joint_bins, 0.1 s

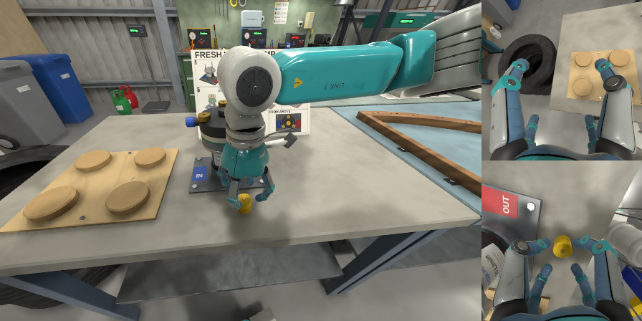R joints 52 36 -70 110 -120 89 128, 355 -125 55, 0 -1 -100, -68 73 -1, 48, tips 0 -31 123, 31 0 123, 0 31 124, -31 0 123. L joints 79 87 -82 140 -136 69 25, 450 312 284, 71 5 -71, 37 -88 30, 122, tips 0 68 123, 68 0 123, 0 -67 124, -68 0 123. Torso joints 532. Base. Head -23 39. Camera 155 -33 317, 72 -30 -63, -38 -92 0

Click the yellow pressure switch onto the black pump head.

126 127 126 125 125 126 127 97 128 128 128 128 128 128 128 128 128 128 128 128 128 128 128 128 128 128 128 248 128 128 128 128 128 128 128 128 128 128 128 128 128 128 128 128 128 128
